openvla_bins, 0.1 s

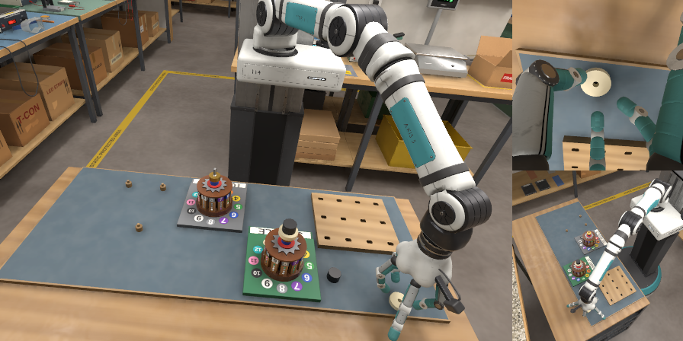R 316 261 679, -9 79 61, -64 -51 57, 51, tips 0 -33 147, 113 -37 129, 20 27 146, -20 27 146, -112 -37 129. Base. Camera 639, 8 -79 -60

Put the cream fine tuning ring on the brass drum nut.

128 129 129 128 128 128 82 128 128 128 128 128 128 128 128 128 128 128 128 128 128 128 128 128 128
